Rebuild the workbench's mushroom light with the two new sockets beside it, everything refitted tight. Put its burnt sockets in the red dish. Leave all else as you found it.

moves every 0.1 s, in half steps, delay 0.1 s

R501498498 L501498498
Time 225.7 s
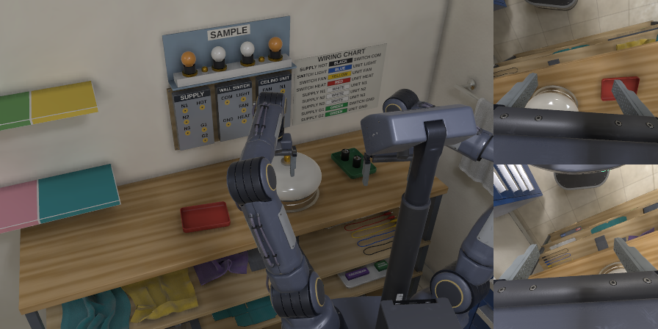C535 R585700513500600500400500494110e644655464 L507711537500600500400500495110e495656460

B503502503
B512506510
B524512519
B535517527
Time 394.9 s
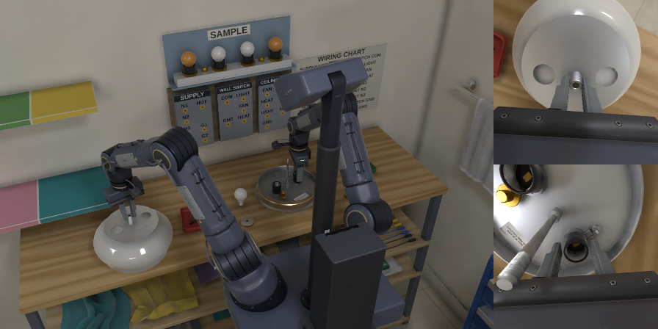C535 R535781627500600500481500598046e558673570 L394756543500600500420500440017e448661498

R502476500
R508454498500496500497
R535446492500474500500
R566452484500452500500
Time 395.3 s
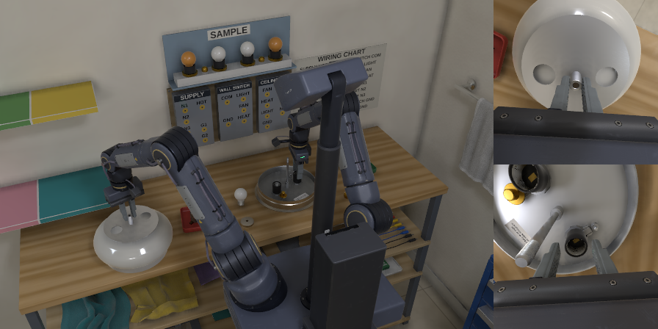C535 R536774627500600500476500597046e563669567 L394756543500600500420500440017e448661498

R586468482500444502497
R596482479500442500493
R600492479500440500500 L502498500
R600498479500440500497
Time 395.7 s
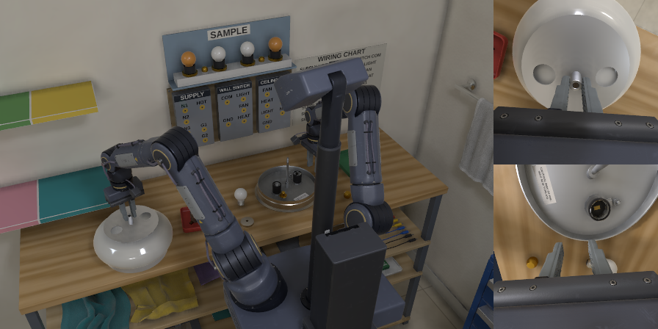C535 R555768623500600501438499579036e579664561 L394756543500600500420500440017e448661498

R598500479500442498500
R600502481500440498497
R598506479500440500500
R600508479500440500496
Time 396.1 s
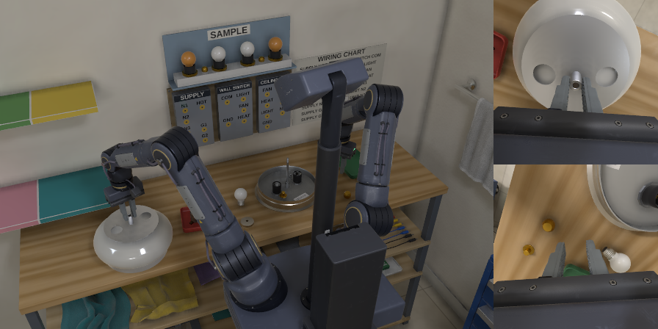C535 R576769619500600501410500544030e591662557 L394756543500600500420500440017e448661498

R598512479500440500500
R596518479500440498500
R578528482500446498500
R558532486500456500500
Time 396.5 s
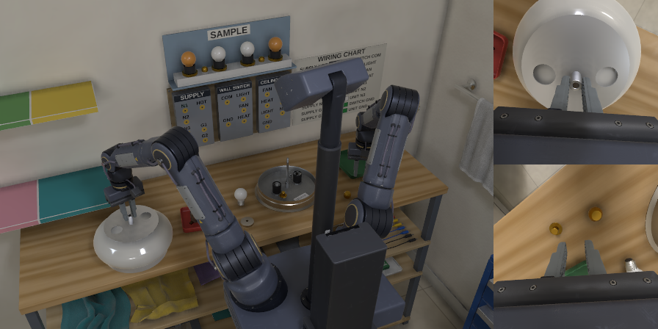C535 R597772614500600500400500502026e600663554 L394756543500600500420500440017e448661498

R531522493500474500500
R510506498500492500497
R500498498500500498497
R500498498500500498497
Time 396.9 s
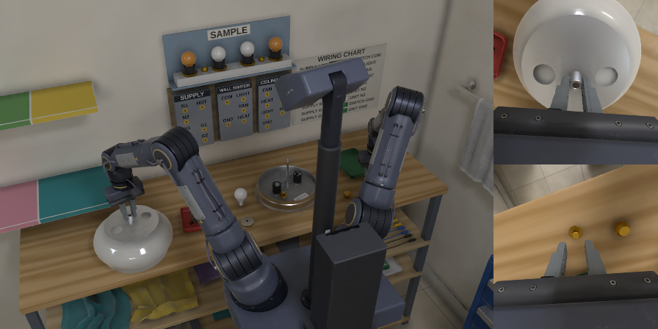C535 R602776613499600500401499486026e601664556 L394756543500600500420500440017e448661498

R500498498500500500500
R501498498500500502497
hold
hold
